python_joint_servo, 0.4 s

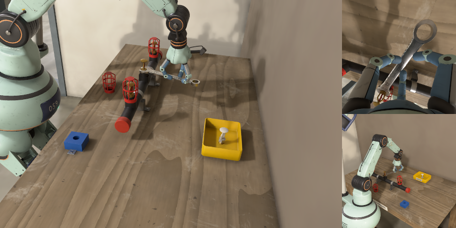R joints -10 32 92 17 43 107, 536 152 926, 7 23 -97, -31 -92 -24, 36, tips 0 -2 139, 29 24 135, -26 27 134. Torso joints 268. Base. Camera 639 -943 1471, -10 83 -55, 99 16 7
arm.servo_j([-0.172, 0.559, 1.604, 0.291, 0.744, 1.860])
arm.gripper.move(0.036)
arm.move_thumb(0.000, -0.002, 0.139)
arm.move_index(0.029, 0.024, 0.135)
arm.move_middle(-0.026, 0.027, 0.134)
torso.move(0.268)
base.move(0.000, 0.000, 0.000)

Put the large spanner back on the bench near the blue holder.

arm.servo_j([-0.155, 0.545, 1.623, 0.281, 0.748, 1.890])
arm.gripper.move(0.039)
arm.move_thumb(0.000, 0.020, 0.120)
arm.move_index(0.028, 0.016, 0.133)
arm.move_middle(-0.027, 0.016, 0.132)
